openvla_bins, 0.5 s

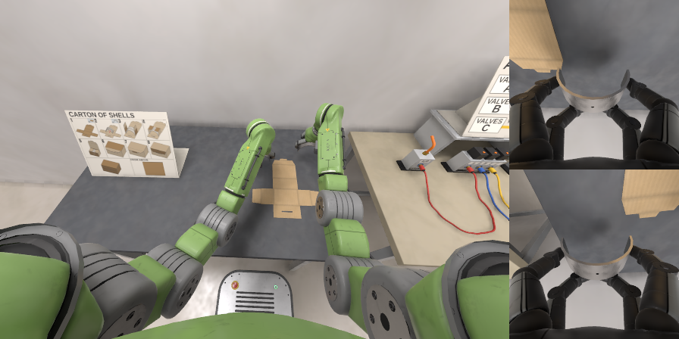R 263 -121 820, 5 22 97, -99 -10 7, 91, tips 18 -49 147, 18 57 147, -18 7 140, -18 -8 140. L 22 -77 802, 1 15 99, -100 -3 2, 91, tips 18 52 146, 18 -56 146, -18 -8 140, -18 8 141. Base. Head 2 54. Camera 699, 0 -58 -82

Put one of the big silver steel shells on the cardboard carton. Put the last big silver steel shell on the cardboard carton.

131 130 127 129 128 128 153 128 128 128 128 128 128 128 128 128 128 128 128 130 129 126 128 128 128 155 128 128 128 128 128 128 128 128 128 128 128 128 44 68 127 128 128
